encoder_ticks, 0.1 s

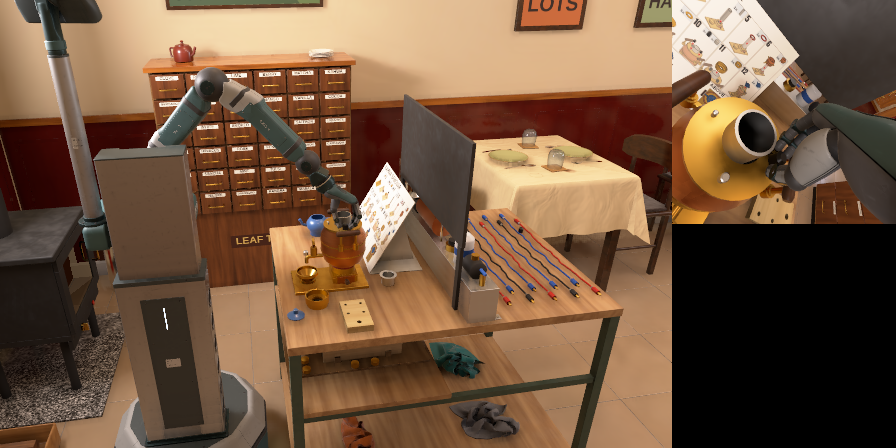R joints 104 32 104 6 -10, -80 -581 234, -11 1 -99, -11 -99 0, 21, tips 15 29 124, 21 65 125, 4 64 125. Torso joints 703. Base. Camera -1606 -315 974, 89 -14 -43, -16 -99 -1
3236,2414,3232,2122,1929,21,15,29,124,21,65,125,4,64,125,703,0,0,2048

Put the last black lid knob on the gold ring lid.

3236,2414,3232,2122,1929,23,15,27,124,21,65,125,4,66,125,703,0,0,2048
